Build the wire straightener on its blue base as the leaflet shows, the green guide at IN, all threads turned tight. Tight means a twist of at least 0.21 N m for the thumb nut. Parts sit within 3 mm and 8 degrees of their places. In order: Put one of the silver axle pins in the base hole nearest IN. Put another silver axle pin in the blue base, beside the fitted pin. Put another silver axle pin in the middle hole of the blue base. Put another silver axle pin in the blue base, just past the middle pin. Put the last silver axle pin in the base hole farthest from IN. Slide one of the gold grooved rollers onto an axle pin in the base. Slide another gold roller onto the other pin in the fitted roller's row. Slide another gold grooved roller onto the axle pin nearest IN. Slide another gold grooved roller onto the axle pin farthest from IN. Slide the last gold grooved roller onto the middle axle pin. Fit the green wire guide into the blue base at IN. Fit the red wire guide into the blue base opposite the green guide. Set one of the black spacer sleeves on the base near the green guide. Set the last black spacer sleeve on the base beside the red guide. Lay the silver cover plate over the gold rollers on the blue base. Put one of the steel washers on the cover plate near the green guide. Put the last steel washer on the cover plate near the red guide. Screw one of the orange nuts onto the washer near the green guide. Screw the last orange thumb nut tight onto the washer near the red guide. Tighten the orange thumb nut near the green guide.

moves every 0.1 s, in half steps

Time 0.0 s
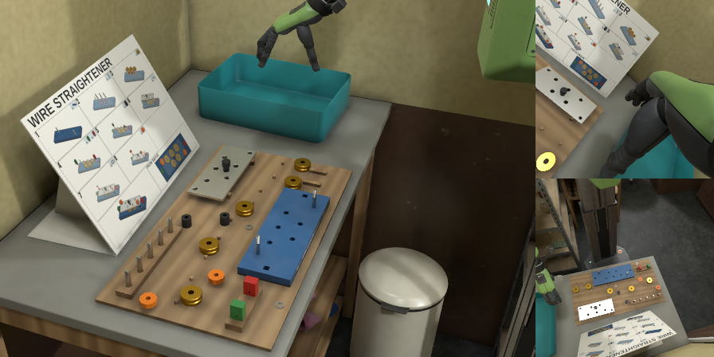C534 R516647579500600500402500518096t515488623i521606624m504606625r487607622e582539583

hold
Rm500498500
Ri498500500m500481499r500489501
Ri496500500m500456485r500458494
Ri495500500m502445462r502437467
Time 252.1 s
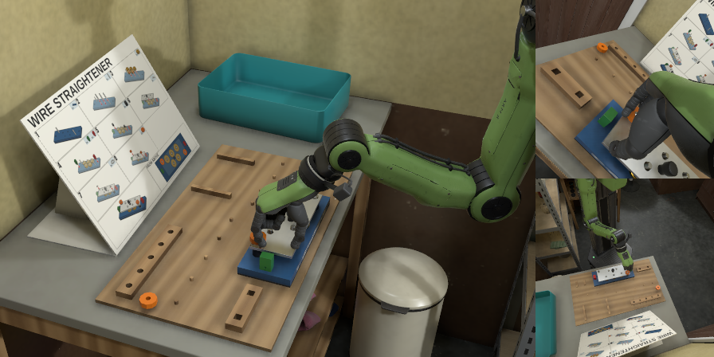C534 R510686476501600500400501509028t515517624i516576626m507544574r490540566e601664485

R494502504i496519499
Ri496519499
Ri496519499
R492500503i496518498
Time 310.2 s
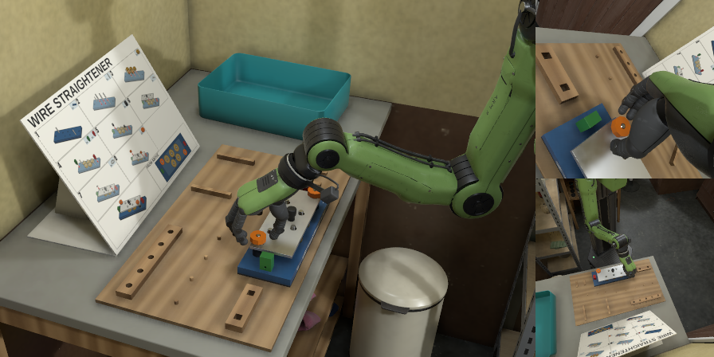C534 R501687481497598519401500486039t515520624i524574625m507574625r490540566e594663487

R501500496520470504500
R501502496521470506500
R501502496519472505500
R503502497512482503500
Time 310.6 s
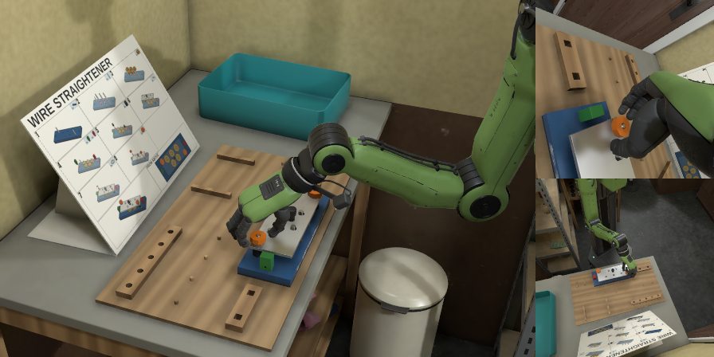C534 R501687481489594531406500466039t515520624i524574625m507574625r490540566e596663485

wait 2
R500500500500500500500
Rt500504500i500496500m500495500
Ri500495500
Rt500504500m500495500
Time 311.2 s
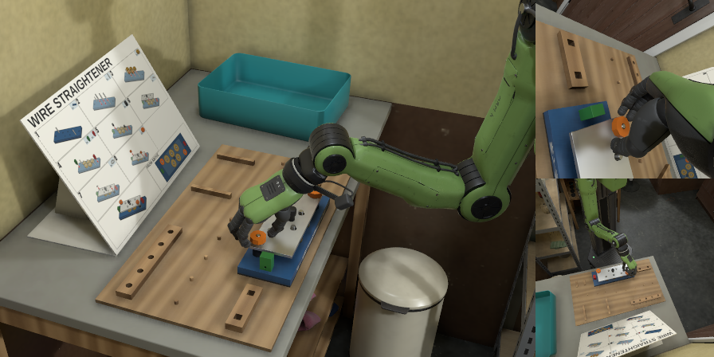C534 R501687481488594532406500465033t515523624i524571625m507570625r490540566e597664485

Rt500504500i500495500m500495500
Ri500495500m500495500
Rt500504500i500495500m500494500
Rt500504500i499500500m500499500
Rt500506499i499497499m499496498
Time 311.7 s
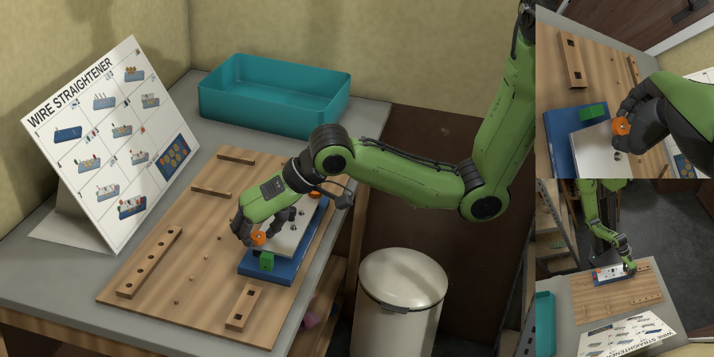C534 R501687481488594532406500465025t515526625i523566626m507565626r490540566e597664485

Rt502520494i499490497m499490495r500500498
Rt503531487i498483494m499483492r500500497
Rt504534486i498482494m499482492
Rt503531488r500500497
Rt501523492i498487496m500486495r500500497
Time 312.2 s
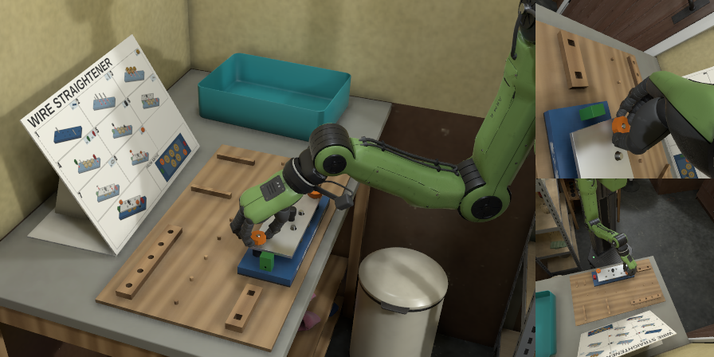C534 R501687481488594532406500465020t516529624i524564625m505564625r490540563e597664485

hold
Rr500500497
R500500500497502501500
R498500499492510499500r500501497
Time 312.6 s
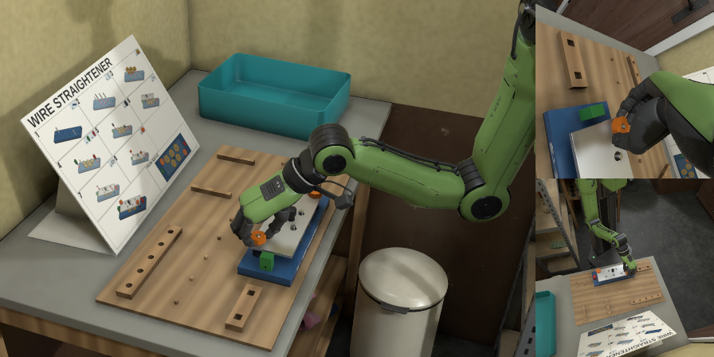C534 R501687481488594532406500466021t516528624i524565625m507564626r490540559e597664485

R498498499484520496500
R497498501481528495500
R497498501479530494500r500501499
R499498502480532496500t504528489i498487496m499485493
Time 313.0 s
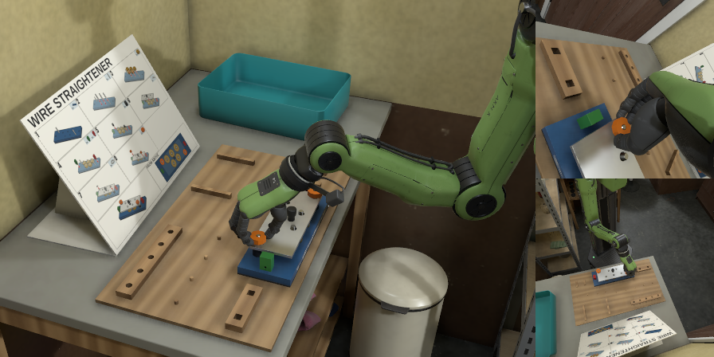C534 R501687480496598521402500482021t512528624i524563625m507564626r490541557e594663486

R499498504479532498500t506532487i498486495m499483492r500501499
R500498504479532498500t509535485i498485495m498481491r500501499
R500498506481532499500
R502498507480532501500t512535485
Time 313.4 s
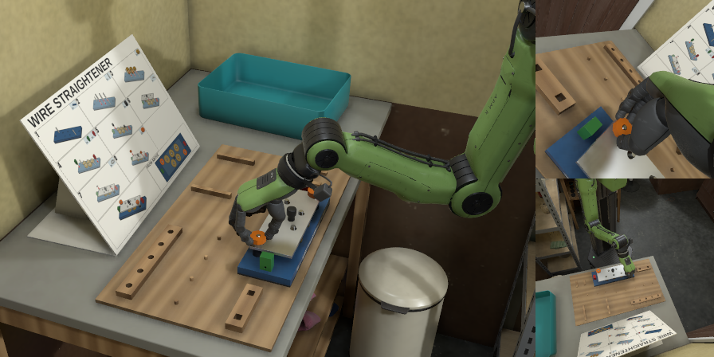C534 R501687480500600507400500505019t509529623i525562625m505564625r490543556e593663487

R500498504480532503500
R500498504480532503500
R502498507480532503500t515533486i496485494
R502498507481532505500
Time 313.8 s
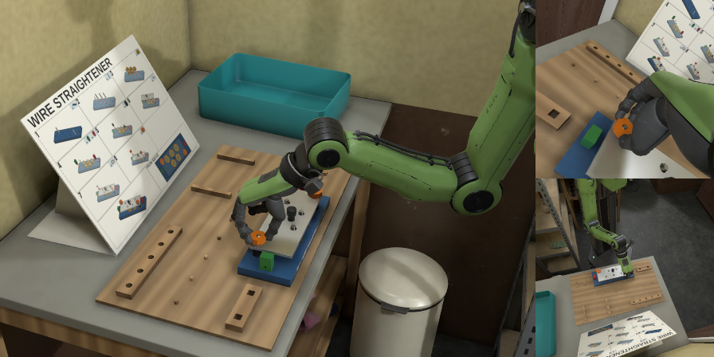C534 R501687480498600492404500526017t506530623i525561625m504564625r490543556e595663489

R503498508480530507500t518533486
R504500506479530509500
R504500506479528509500
R504500506487520506500t519533485i496484493
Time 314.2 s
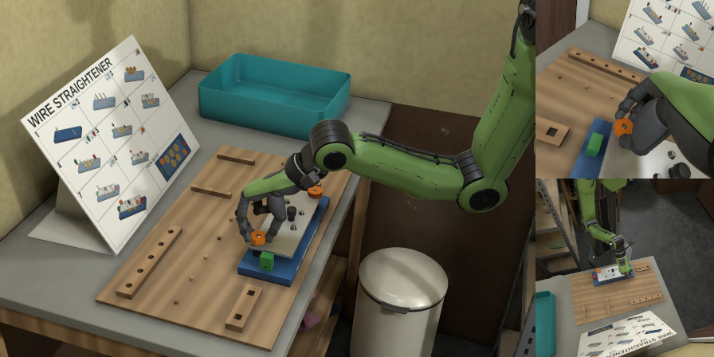C534 R501687481489597479411500545017t507531623i525562625m504564625r490543556e598663491

hold
R501498503497504501500t520533486
Ri495482492
hold
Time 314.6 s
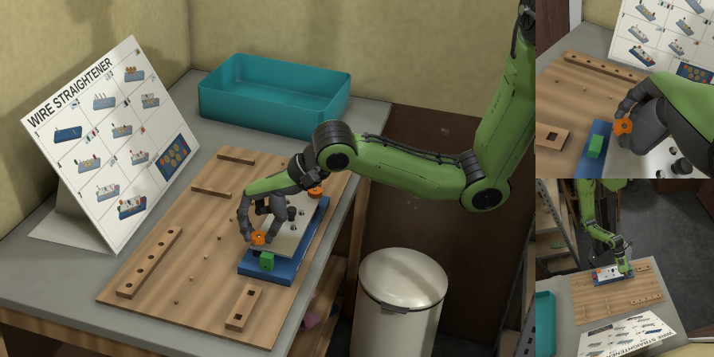C534 R501687481488597477412500548017t509531623i526562625m504564625r490543556e599663491

Rt514525491i496486494m501485494
Rt505509498i498495498m501495498
R500496504t499499500i500501500m500501500
Rt500498500i500502500m500502500
